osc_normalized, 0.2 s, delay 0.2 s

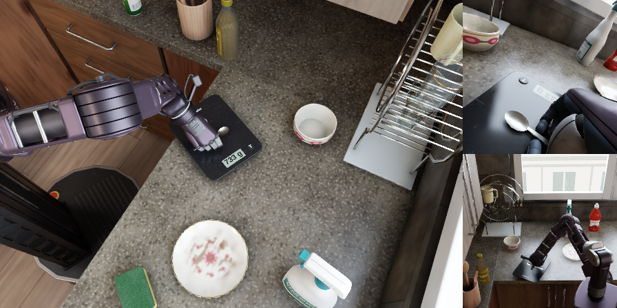R 488 -318 15, 30 1 -96, 3 -100 0, 5, tips 15 23 90, 16 45 92, 5 37 63, -9 34 55, -18 33 50. Camera 267 -720 865, 25 36 -90, 81 -58 -1

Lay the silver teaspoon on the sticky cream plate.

[-0.002, 0.001, 0.013, 0.000, 0.000, 0.000, 1.00, 0.000, 0.019, -0.007, 0.001, -0.019, -0.008, 0.000, 0.000, -0.013, 0.000, 0.000, -0.018, 0.005, -0.001, -0.013]
